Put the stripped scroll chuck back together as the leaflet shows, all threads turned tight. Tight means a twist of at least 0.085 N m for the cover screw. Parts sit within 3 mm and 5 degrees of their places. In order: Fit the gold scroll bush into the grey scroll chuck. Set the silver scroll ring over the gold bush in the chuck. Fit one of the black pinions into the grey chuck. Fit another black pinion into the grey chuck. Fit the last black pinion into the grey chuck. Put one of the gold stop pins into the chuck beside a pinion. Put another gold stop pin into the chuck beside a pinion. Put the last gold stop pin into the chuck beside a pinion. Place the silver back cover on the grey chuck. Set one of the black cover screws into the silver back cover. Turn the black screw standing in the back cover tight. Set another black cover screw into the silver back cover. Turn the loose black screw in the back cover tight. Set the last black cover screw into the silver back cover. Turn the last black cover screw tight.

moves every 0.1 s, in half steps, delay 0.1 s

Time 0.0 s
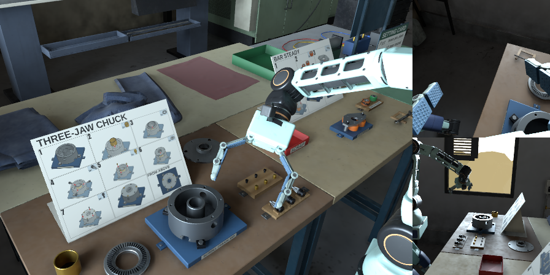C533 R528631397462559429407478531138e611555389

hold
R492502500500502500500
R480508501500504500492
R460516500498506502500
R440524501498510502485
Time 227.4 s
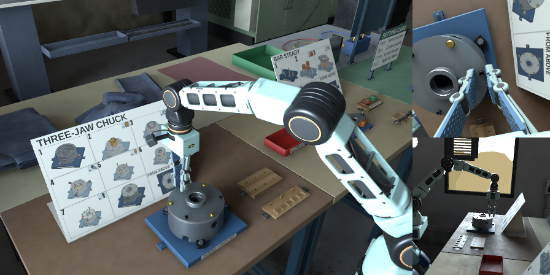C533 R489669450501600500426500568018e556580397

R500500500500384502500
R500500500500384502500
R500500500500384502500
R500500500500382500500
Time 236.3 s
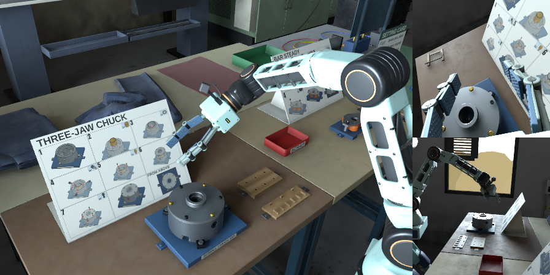C533 R488641450428561466457500590080e583565405

done
